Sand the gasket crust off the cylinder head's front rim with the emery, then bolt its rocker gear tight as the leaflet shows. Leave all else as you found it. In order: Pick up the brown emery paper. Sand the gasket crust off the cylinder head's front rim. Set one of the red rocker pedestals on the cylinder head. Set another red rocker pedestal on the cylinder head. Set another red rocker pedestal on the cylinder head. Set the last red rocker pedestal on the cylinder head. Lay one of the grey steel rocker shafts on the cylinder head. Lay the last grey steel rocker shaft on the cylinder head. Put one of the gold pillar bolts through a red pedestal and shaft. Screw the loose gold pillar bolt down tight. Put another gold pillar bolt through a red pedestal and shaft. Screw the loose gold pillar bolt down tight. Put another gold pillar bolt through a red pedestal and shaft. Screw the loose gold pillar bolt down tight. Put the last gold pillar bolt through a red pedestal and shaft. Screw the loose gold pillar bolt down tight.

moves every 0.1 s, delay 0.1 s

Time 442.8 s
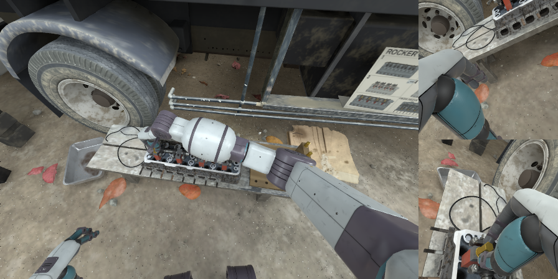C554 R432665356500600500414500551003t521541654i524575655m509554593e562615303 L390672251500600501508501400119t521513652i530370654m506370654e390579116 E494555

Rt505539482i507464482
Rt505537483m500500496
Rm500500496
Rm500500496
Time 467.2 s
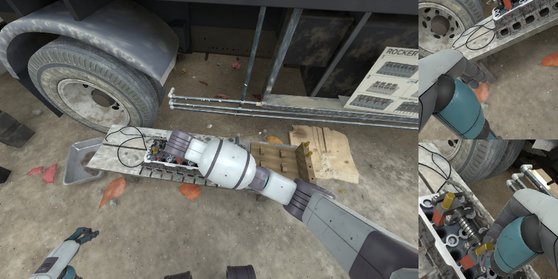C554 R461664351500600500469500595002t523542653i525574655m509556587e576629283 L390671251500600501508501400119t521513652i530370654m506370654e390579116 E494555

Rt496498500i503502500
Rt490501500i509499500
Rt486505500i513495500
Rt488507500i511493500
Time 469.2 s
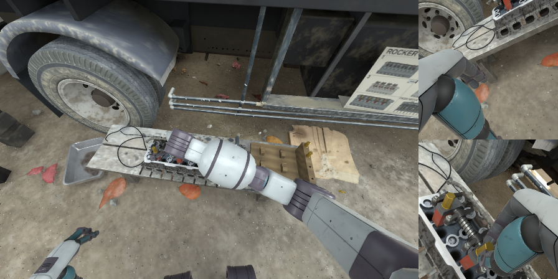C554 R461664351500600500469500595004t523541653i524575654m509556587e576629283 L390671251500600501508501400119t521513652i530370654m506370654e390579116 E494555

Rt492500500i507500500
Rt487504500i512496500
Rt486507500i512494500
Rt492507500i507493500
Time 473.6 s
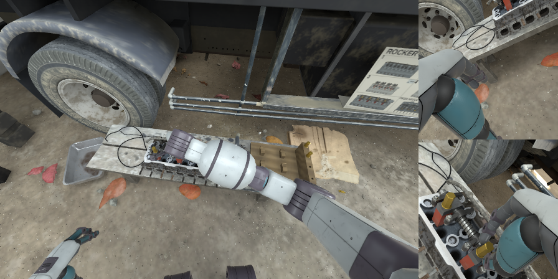C554 R461664351500600500469500595002t511542652i536573654m509556587e576629283 L390671251500600501508501400119t521513652i530370654m506370654e390579116 E494555

Rt507510499i495490498
Rt509506499i495493498
hold
Rt509505499i496494498
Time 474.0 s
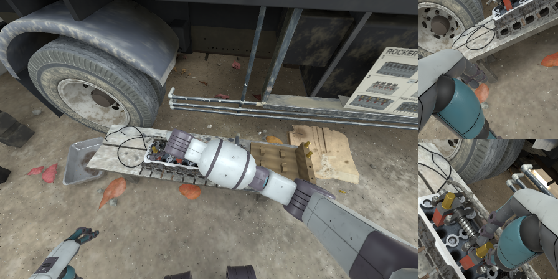C554 R461664351500600500469500595000t511548653i535568654m509556587e576629283 L390671251500600501508501400119t521513652i530370654m506370654e390579116 E494555

Rt509506498i496494497
Rt510506498i495494497
R500501500t511507497i495493496
Rt511508498i495493497
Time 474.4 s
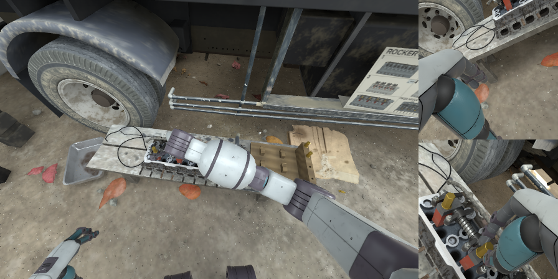C554 R461664351500600500469500595000t514545652i532570654m509556587e576629283 L390671251500600501508501400119t521513652i530370654m506370654e390579116 E494555

Rt511509497i496492497
Rt510510497i497491497
Rt506501499i497500499
Rt504499499i499502499
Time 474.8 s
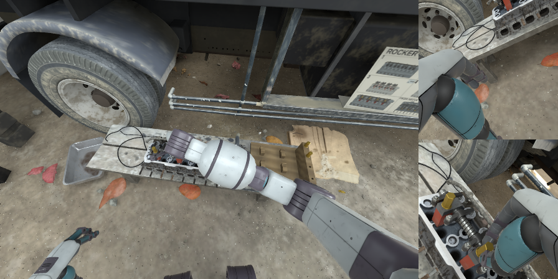C554 R461665351500600500469500595002t521542653i525573654m509556587e576629283 L390671251500600501508501400119t521513652i530370654m506370654e390579116 E494555

Rt502497499i499504499
Rt500497500i501503500
Rt494499500i506501500
Rt488503500i511497500
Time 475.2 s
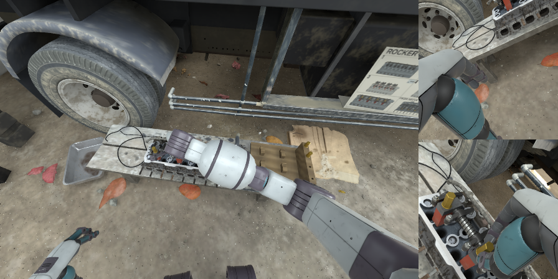C554 R461665351500600500469500595006t524539652i524576654m509556587e576629283 L390671251500600501508501400119t521513652i530370654m506370654e390579116 E494555

Rt486507500i513494500
Rt490508500i508493500
Rt498508499i501492499
Rt505509499i496490498
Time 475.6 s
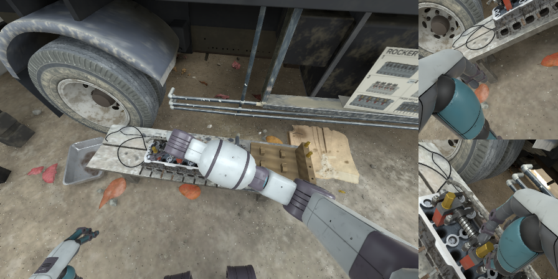C554 R461665351500600500469500595000t510544652i537572654m509556587e576629283 L390671251500600501508501400119t521513652i530370654m506370654e390579116 E494555

Rt508510499i495490498
Rt509506500i496493499
Ri496494498
Rt510506498i496494497
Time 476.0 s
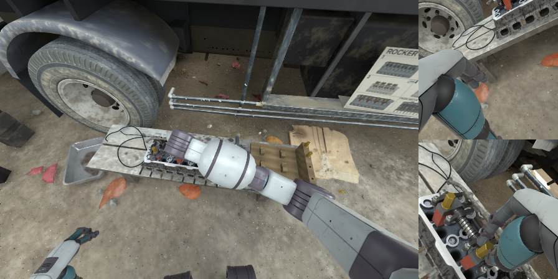C554 R461664351500600500469500595000t511547653i535568655m509556587e576629283 L390671251500600501508501400119t521513652i530370654m506370654e390579116 E494555

Rt510506498i496494497
Rt511507497i495493496
Rt511507497i495493496
Rt511508497i495492496
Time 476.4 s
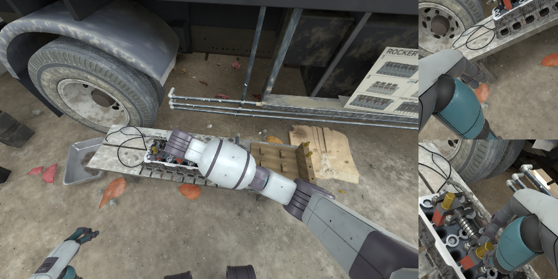C554 R461664351500600500469500595000t515545653i531571655m509556587e576629283 L390671251500600501508501400119t521513652i530370654m506370654e390579116 E494555

Rt511509497i497491497
hold
Rt504500500i498501500
Rt503497499i499503499
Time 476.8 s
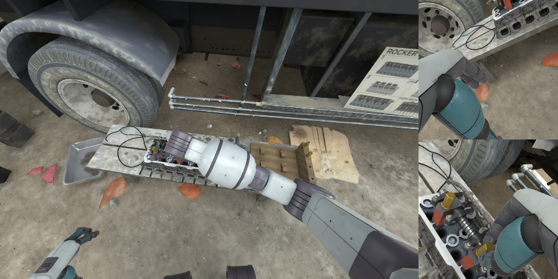C554 R461665351500600500469500595002t522542653i525573654m509556587e576629282 L390671251500600501508501400119t521513652i530370654m506370654e390579116 E494555

Rt501497499i499504499
Rt496498499i503502499
Rt489501500i509499500
Rt486505500i513495500
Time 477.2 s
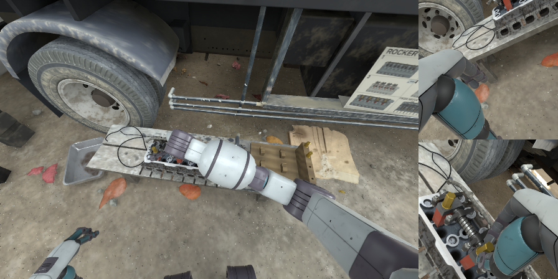C554 R461665351500600500469500595007t524539652i524577653m509556587e576629283 L390671251500600501508501400119t521513652i530370654m506370654e390579116 E494555

Rt488507500i511493500
Rt496508500i505493500
Rt503509500i498491499
Rt508510499i495490498
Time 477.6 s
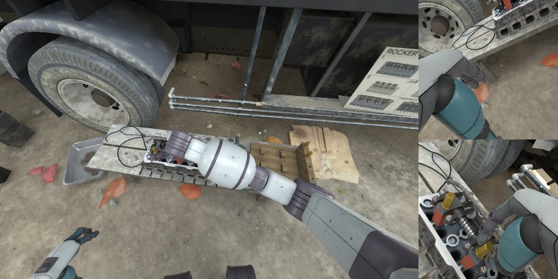C554 R461665351500600500469500595000t509545652i538570654m509556587e576629283 L390671251500600501508501400119t521513652i530370654m506370654e390579116 E494555

Rt509507499i495493498
hold
Rt509506498i496494497
Rt510506498i496494497
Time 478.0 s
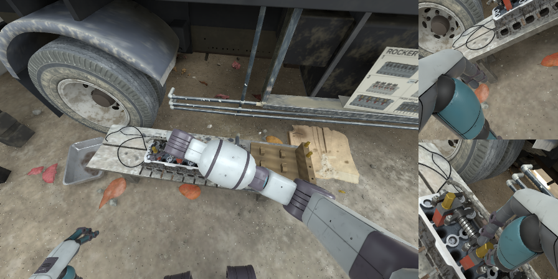C554 R461664351500600500469500595000t512547653i534569654m509556587e576629283 L390671251500600501508501400119t521513652i530370654m506370654e390579116 E494555

Rt510506498i495494497
Rt511507498i495493497
Rt511508497i495492497
Rt510509497i496491497
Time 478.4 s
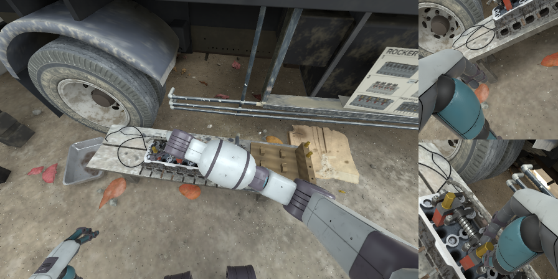C554 R461665351500600500469500595000t516544653i530572655m509556587e576629283 L390671251500600501508501400119t521513652i530370654m506370654e390579116 E494555

Rt510510497i498491497
Rt505501499i498500499
Rt503498499i499503499
Rt502497499i499504499
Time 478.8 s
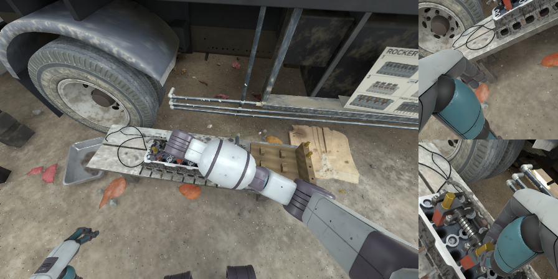C554 R461665351500600500469500595003t523541653i524573655m509556587e576629283 L390671251500600501508501400119t521513652i530370654m506370654e390579116 E494555

R500500500t499498500i502503500
Rt492500500i507500500
Rt487504500i512496500
Rt486507500i512493500
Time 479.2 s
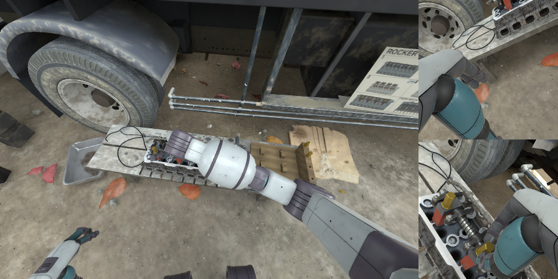C554 R461665351500600500469500595007t522539652i526577654m509556587e576629282 L390671251500600501508501400119t521513652i530370654m506370654e390579116 E494555

Rt492508500i507493500
Rt500509500i500492499
Rt507510499i496491498
Rt509509498i495490497
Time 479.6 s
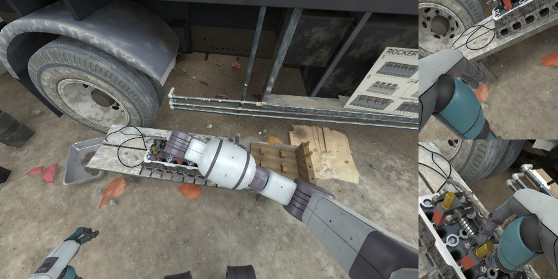C554 R461665351500600500469500595000t509547653i537569654m509556587e576629283 L390671251500600501508501400119t521513652i530370654m506370654e390579116 E494555

Rt509506499i496494498
Rt509505499i496494498
Rt509505498i495494497
Rt510506498i495494497
